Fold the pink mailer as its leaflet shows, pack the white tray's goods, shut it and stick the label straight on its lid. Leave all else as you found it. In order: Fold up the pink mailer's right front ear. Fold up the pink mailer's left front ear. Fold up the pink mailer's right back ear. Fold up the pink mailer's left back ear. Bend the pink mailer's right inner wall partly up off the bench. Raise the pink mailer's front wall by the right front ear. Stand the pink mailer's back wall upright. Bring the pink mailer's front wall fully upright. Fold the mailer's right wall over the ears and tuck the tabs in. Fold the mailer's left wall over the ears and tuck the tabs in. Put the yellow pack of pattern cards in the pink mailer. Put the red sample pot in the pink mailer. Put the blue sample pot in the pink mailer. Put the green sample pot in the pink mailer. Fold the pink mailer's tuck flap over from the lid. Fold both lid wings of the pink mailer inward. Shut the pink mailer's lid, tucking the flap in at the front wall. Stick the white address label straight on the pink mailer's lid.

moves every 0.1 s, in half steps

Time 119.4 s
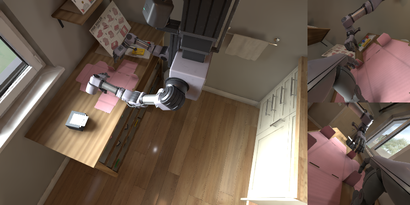C562 R420800512461591487443465425030t515515608i524577610m505543575r489540566l473538560e520767499 L401799454493596527469524408096t515515621i526393624m505393625r484393622l460397603e469758393

R538510527503492484500 L547510514477524489500t500490502i499509503m500506501
R539510525503492484500 L548516512476522491500t500500501i500501501m500501501r500501500
R539510525503492484500 L551524514476522491500t500497502i500501501m500501501
R537512524503490484500 L549536514478520494500t500502500i500496499m500498500
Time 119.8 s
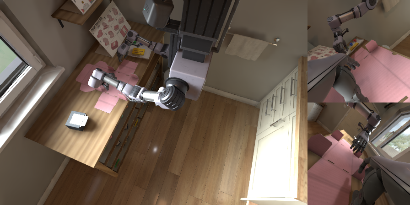C562 R429803517473596488444474421030t515515608i524577610m505543575r489540566l473538560e522765503 L412803456503599510455510411096t515512623i526396625m505395626r484394622l460398603e470754401

R536514526503490484500 L543550512481516498500
R537516524503492484500 L534556508485512499500
R538520523504492482500 L522552504489506499500
R534524521505492485500 L511542501496502500500
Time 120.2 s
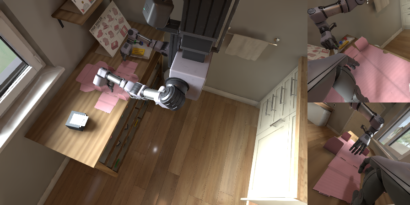C562 R437807523486598489447483417030t515515608i524577610m505543575r489540566l473538560e522763506 L418815457504600500449502414096t515512623i526395624m505394625r484394622l460398603e472752405

R529528518504492487500 L504528502
R525532512503494488500 L502520501
R517532506502496492500 L500514500
R513530502501496494500 L501518498
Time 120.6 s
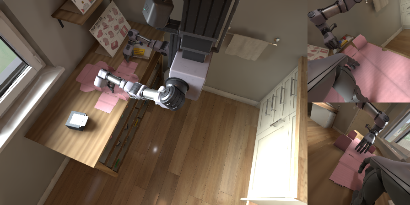C562 R442814525493599490450488414030t515515608i524577610m505543575r489540566l473538560e521763507 L419818457504600501448503415096t516513623i526395624m505394624r484394622l460398603e471751405

R506522501 L501518498
R502512501501500498500 L501518498
Lt498499501
Lm500500502
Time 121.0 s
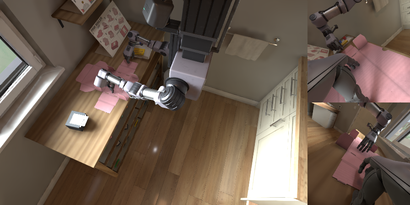C562 R443816525495599491450489414030t515515608i524577610m505543575r489540566l473538560e520762507 L418818458504600501448503415096t517513623i526395624m505393624r484394622l460398603e470751405

Lt497498500
R502500501
hold
Lt496499500
R504500502 Lt497507497i500506502m500502501
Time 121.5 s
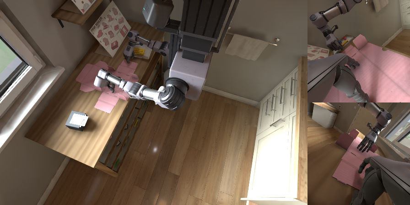C562 R443816525495599491450489414030t515515608i524577610m505543575r489540566l473538560e520762507 L418818458504600502448504415096t517512623i526395624m505393625r484394622l460398603e470751405

Lt498494502i499513503m500507501
Lt499479505i499519504m500511501
Lt499476505i499515503m500511502
Lt499477504
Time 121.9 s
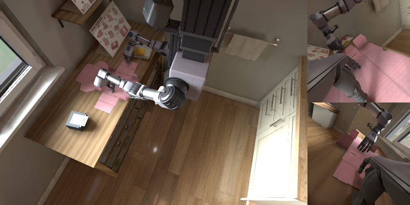C562 R443816526495599491450489414030t515515608i524577610m505543575r489540566l473538560e520762507 L418818458504600501448503415092t516508624i525406628m505396625r484394622l460398603e470750405

Lt500475502
R501508498 Lt500478501i500503500m500505501
R499516497 Lt500488501i501497499m500502501
R497522492 Lt500497501i501493499m500500501
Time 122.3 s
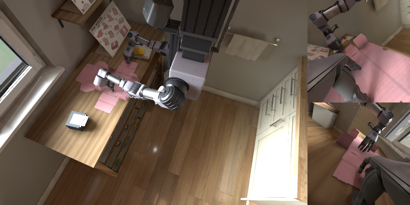C562 R442818525495599491450489414030t515515608i524577610m505543575r489540566l473538560e519762506 L417817458503600500448501414082t515501625i524410628m505398625r484394622l460398603e470750406

R496524489 Lt500502500i501491498m500499501
R493518481 Lt500505499i501490497
R492508476 Lt500507498i501491497m500497500
R493502477 L508524493499500497500t500507498i501492498
